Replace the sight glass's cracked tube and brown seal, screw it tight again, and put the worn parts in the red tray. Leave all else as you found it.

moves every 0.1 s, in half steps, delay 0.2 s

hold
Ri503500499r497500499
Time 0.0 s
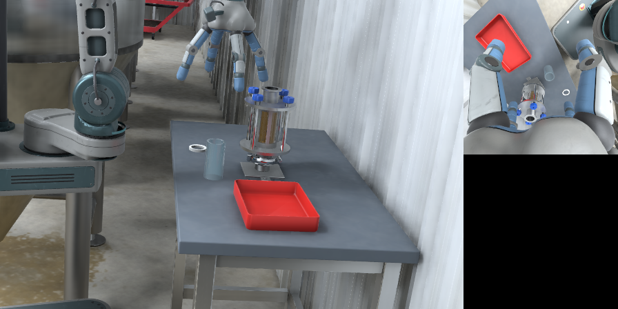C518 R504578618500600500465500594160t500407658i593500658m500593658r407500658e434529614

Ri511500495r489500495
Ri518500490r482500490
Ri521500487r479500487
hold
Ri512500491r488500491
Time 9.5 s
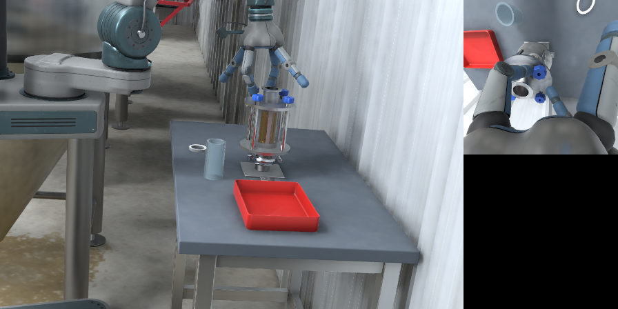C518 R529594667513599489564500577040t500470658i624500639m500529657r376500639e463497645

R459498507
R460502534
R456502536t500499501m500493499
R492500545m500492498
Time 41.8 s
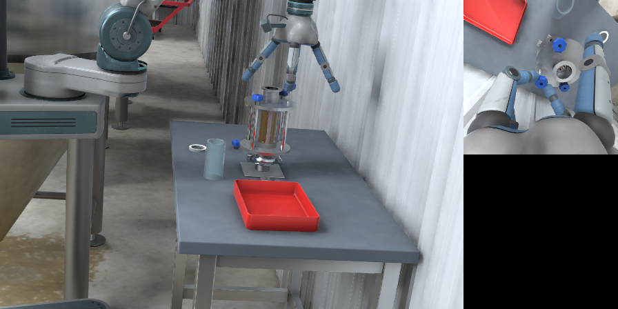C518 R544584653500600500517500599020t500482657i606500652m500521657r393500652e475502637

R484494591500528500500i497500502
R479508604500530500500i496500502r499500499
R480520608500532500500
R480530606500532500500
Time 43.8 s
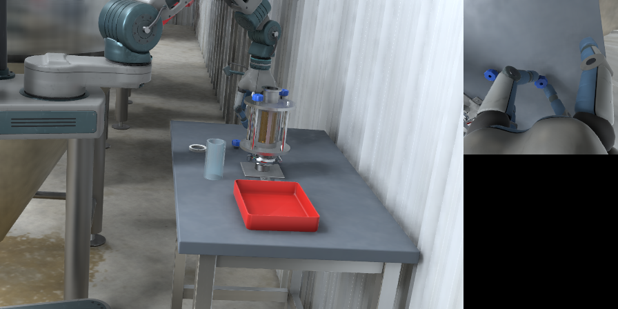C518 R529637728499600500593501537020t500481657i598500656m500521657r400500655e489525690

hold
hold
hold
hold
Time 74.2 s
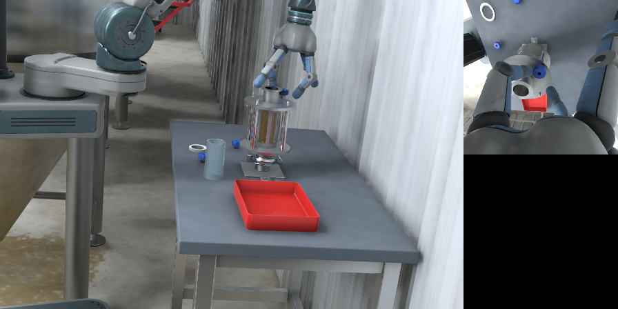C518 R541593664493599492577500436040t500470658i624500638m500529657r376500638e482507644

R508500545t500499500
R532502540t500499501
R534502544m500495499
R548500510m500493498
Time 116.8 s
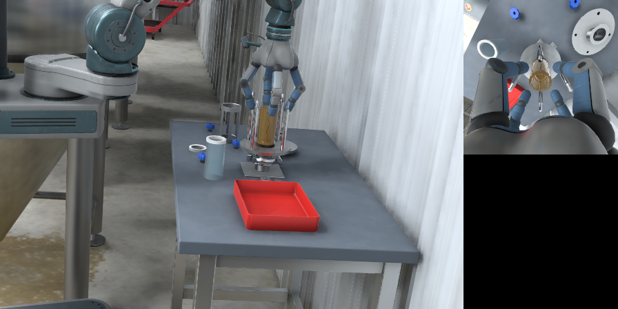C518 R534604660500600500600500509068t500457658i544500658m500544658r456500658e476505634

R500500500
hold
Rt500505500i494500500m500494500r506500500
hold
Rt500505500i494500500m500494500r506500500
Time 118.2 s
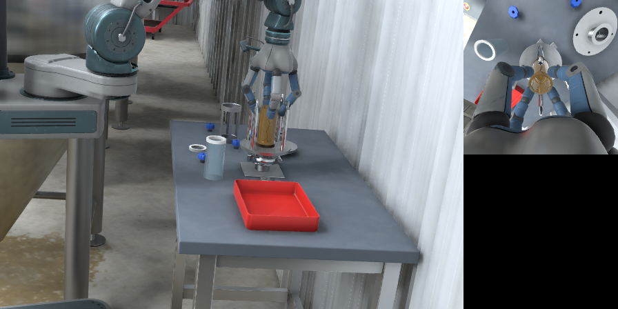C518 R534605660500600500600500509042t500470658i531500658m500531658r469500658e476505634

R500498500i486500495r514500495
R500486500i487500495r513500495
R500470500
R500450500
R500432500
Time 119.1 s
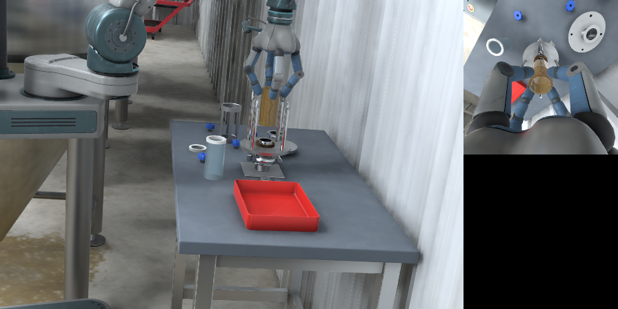C518 R534588660500600500600500509041t500470657i530500658m500530658r470500657e470501632

R500438488
R502456471
R503474443
R503492419
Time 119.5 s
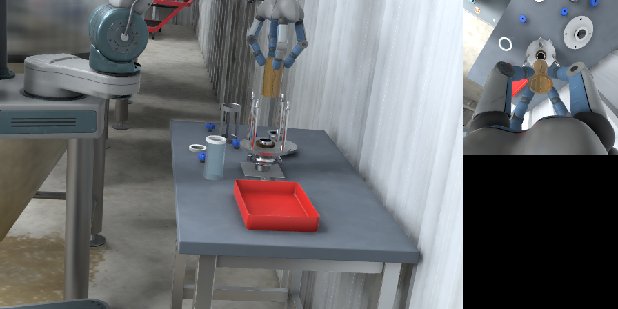C518 R534572658500600500600500509041t500470657i530500658m500530658r470500657e467500631

R503510403
R504526395
R504542395
R503554399e502510453
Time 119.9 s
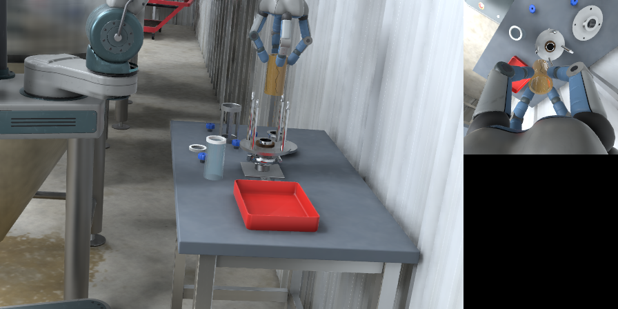C518 R535572641500600500600500509041t500470657i530500658m500530658r470500657e465499623

R502566409
R501578417
R503588431
R503594445
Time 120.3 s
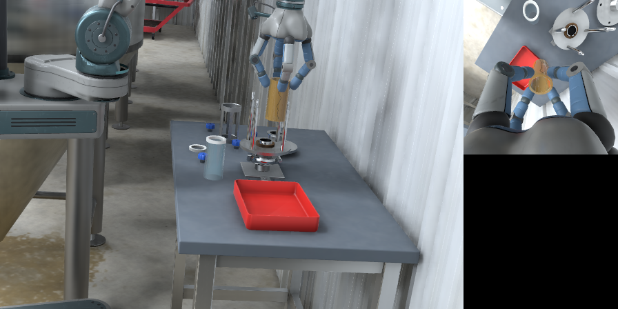C518 R535584620500600500600500509041t500470657i530500658m500530658r470500657e466502614

R501592460
R501586474
R500570488
R499550496
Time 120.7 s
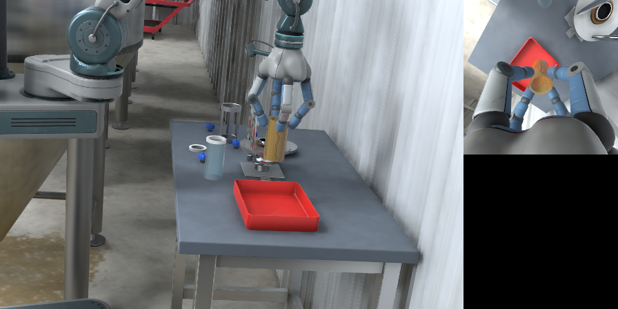C518 R536603610499600500600501509041t500470657i530500658m500530658r470500657e473506611

R498526500
R500508500
hold
hold
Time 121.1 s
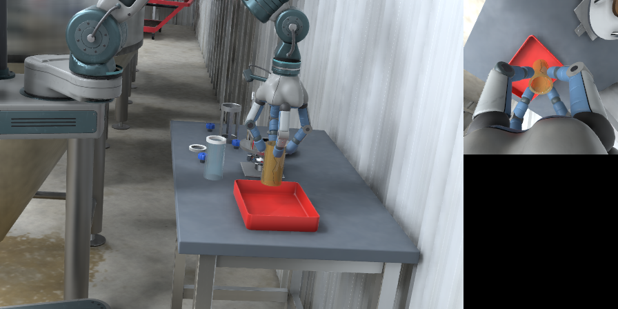C518 R536613609500600500600500509041t500470657i530500658m500530658r470500657e475508610

hold
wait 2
R500514502
R500528502
R500540500
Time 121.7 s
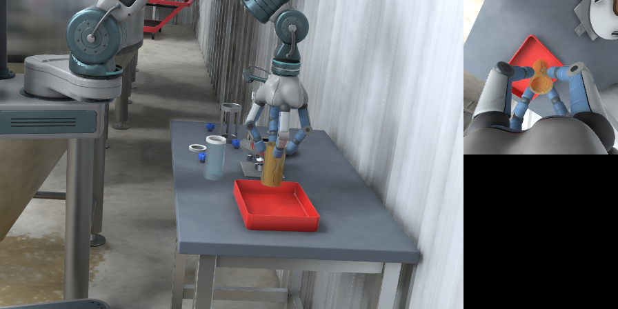C518 R536613609500600500600500509041t500470657i530500658m500530658r470500657e476508610

R498544500
R498536500
R500524500
R502510500
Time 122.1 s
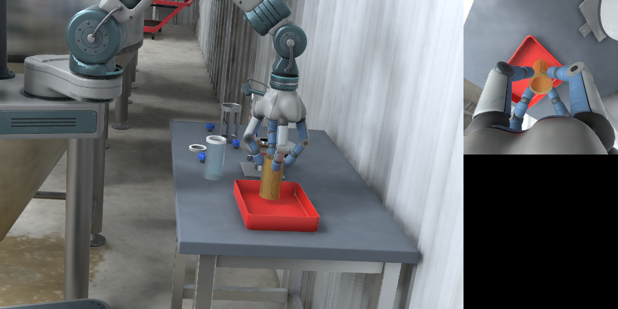C518 R535622609500600500600500509041t500470657i530500658m500530658r470500657e480511610

hold
R500500500
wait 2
Rt500504499i493501498m500493498r506501498
Rt500500499i499500500m500500501r500500499
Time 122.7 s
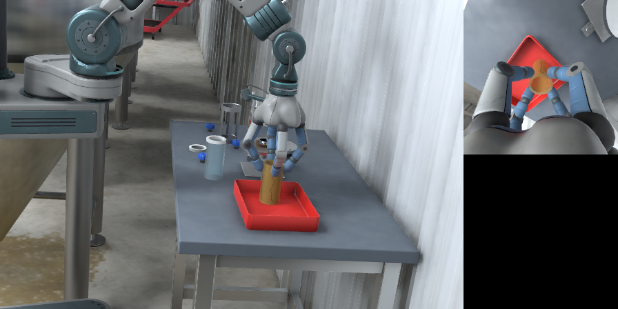C518 R536623609500600500600500509043t500469657i531500658m500531658r469500657e480512610

Rt500498500i502500500m500502500r498500500
Rt500496500i504500500m500504500r496500500
Rt500494500i507500499m500507499r494500500
hold
Rm500503499
Ri501500500r499500500
R500492500
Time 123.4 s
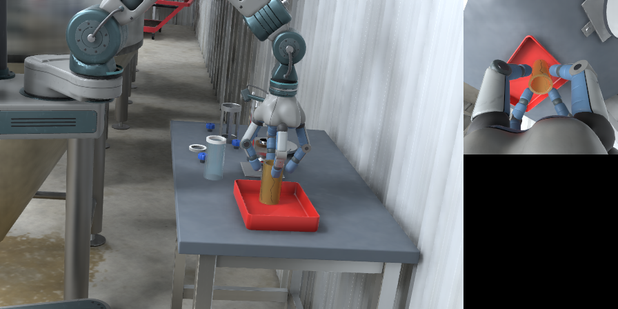C518 R536623609500600500600500509055t500463657i537500657m500537658r463500657e480512610

R500478500
R500458502
R501438504
R500422514
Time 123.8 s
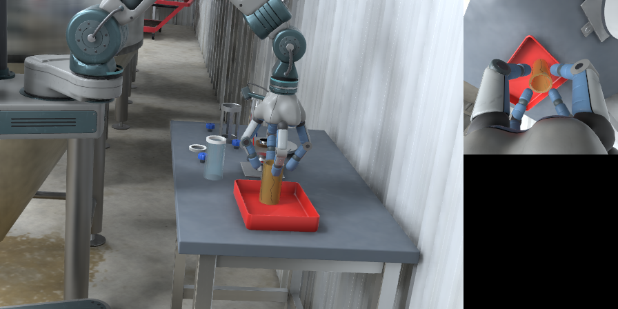C518 R536620609500600500600500509056t500462657i538500657m500537657r463500657e478510610

R498412529
R498410549e464478517
R499416567
R496426579
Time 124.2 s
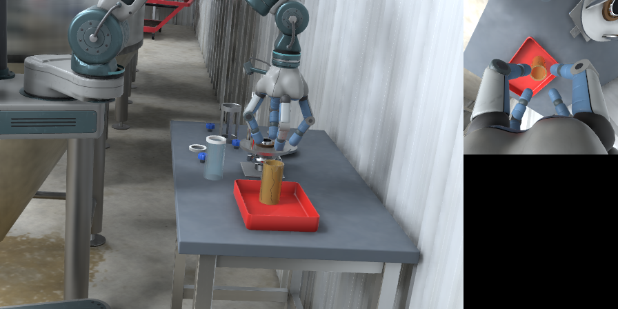C518 R535604613500600500600500509056t500462657i538500657m500537657r463500657e470504613

R498438589
R496450595
R497460601
R497472603
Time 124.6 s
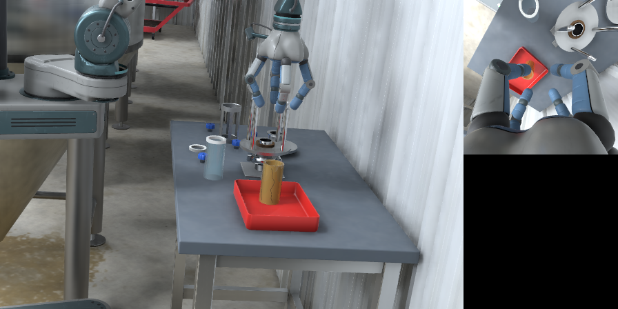C518 R535589630500600500600500509056t500462657i538500657m500537657r463500657e467501620

R497486603
R496506591
R498526573
R498546547
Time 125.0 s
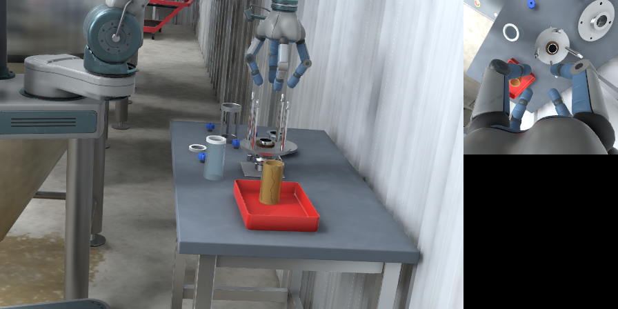C518 R534584651500600500600500509056t500462657i538500657m500537657r463500657e468501630

R499564524
R499580508502498500500
R500592502
R500592500
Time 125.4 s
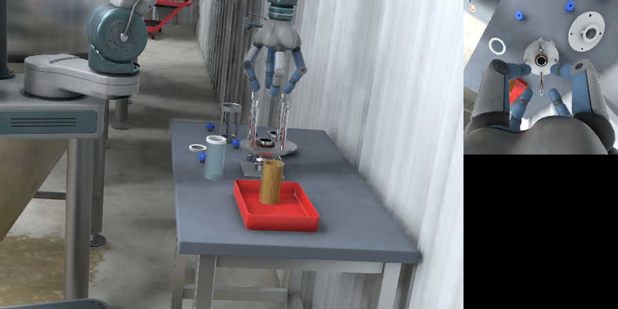C518 R534595660500600500600500509056t500462657i538500657m500537657r463500657e473503634

R500584500e531526506
R500566498e525524503
R500548498
R500530500
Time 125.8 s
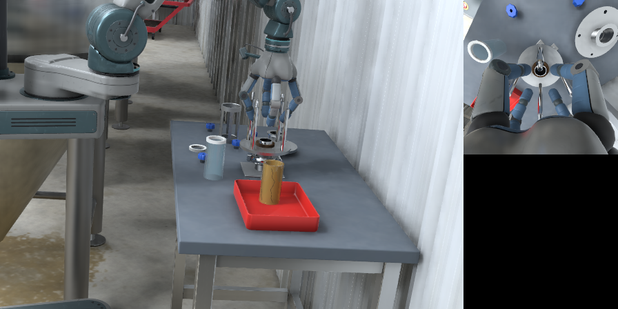C518 R534613660499600500599501510056t500462657i538500657m500537657r463500657e480508636

hold
hold
hold
hold
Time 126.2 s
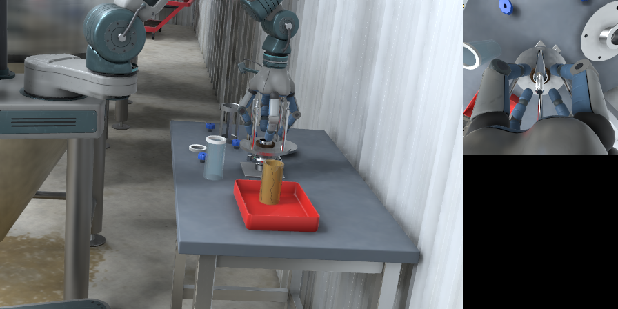C518 R534618660500600500599500510056t500462657i538500657m500537657r463500657e481510636

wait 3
R500502500
R500506500
R500510500
R500512500
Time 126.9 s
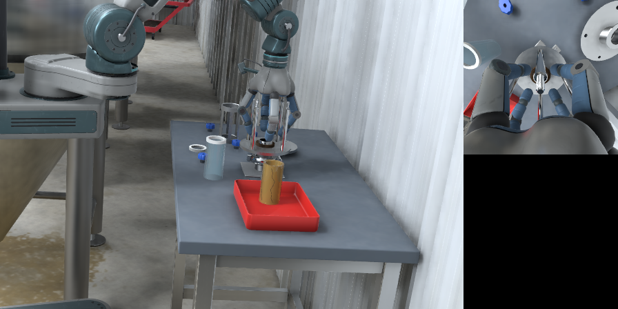C518 R534619660500600501599500510056t500462657i538500657m500537657r463500657e481510637

R498512500
R498510500
R500510500
R500510500
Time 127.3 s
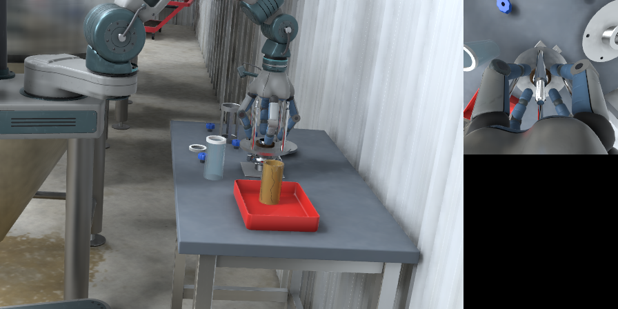C518 R534621660500600501599500510056t500462657i538500657m500537657r463500657e482511637

R500508500
hold
hold
hold
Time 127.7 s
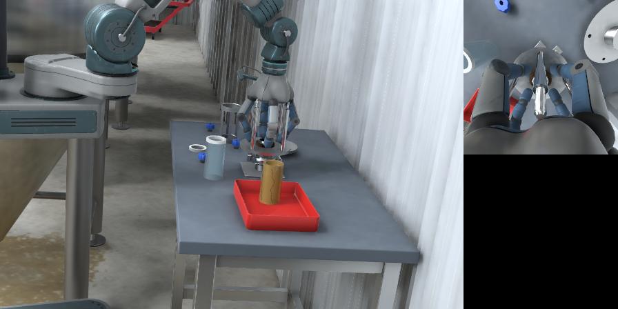C518 R534623660500600501599500510056t500462657i538500657m500537657r463500657e483511637

Rt500504500i496500500m500496500r505500500
hold
Rt500504500i496500500m500496500r505500500
Rt500504500i496500500m500496500r505500500
Rt500504500i496500500m500496500r505500500
Rt500504500i496500500m500496500r505500500
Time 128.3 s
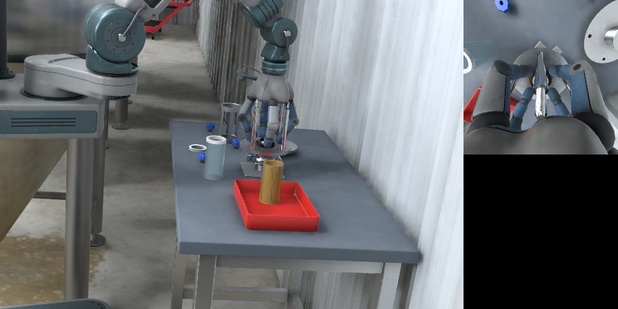C518 R534623660500600501599500510047t500467657i534500657m500533657r468500657e483511637

Rt500504500i496500500m500496500r505500500
Rt500504500i496500500m500496500r505500500
Rt500504500i496500500m500496500r505500500
Rt500504500i496500500m500496500r505500500
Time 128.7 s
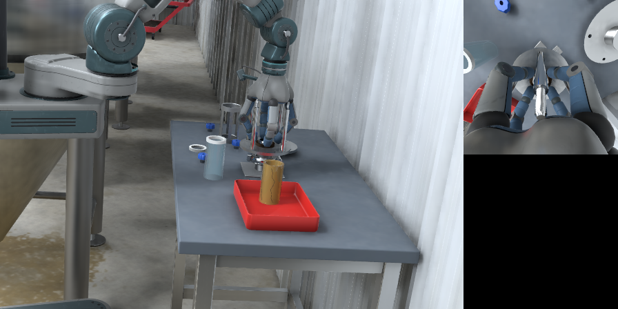C518 R534623660500600501599500510037t500472657i529500657m500529657r474500657e483511637

Rt500504500i496500500m500496500r502500500
Rt500504500i496500500m500496500r500500499
Rt500504500i496500500m500496500
Rt500501499i498500499m500499499r504500498
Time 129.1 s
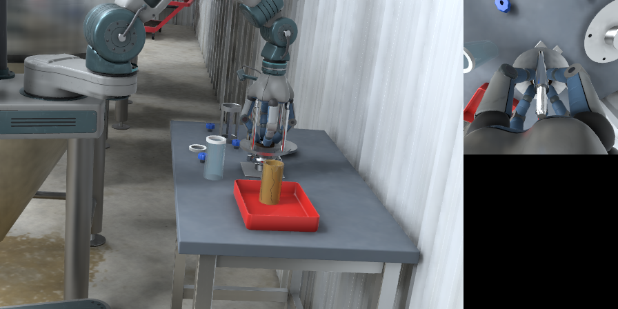C518 R534623660500600500599500510028t500477657i524500657m500524657r476500658e483511637

Rt500503498i495500497m500494497r510500497
Rr509500497
Rr507500498
Rt500504499i494500498r508500497
Rt500503499i496500499m500496498r506500498
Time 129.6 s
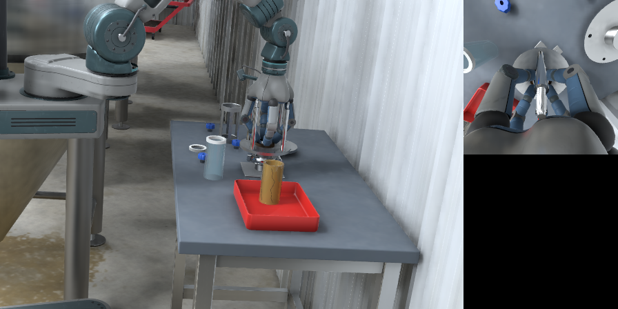C518 R534623660500600500599500510027t500477657i523500657m500523657r477500657e483511637

Ri495500498m500495498r507500497
Ri494500498m500494498r508500497
Rt500504498m500493497
R500500500
R500496500i494500497
R500492500
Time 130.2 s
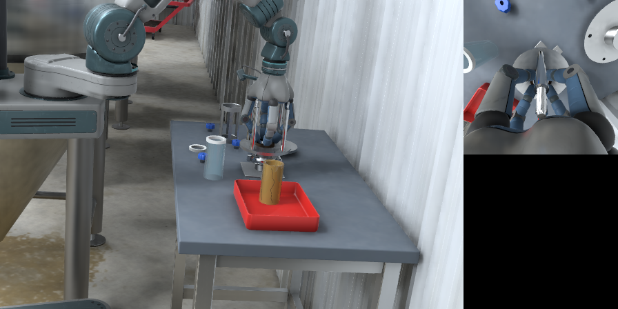C518 R534623660500600500599500510027t500477657i523500657m500523657r477500657e483511637

R500488500
R500482500
R500476500
R500476500
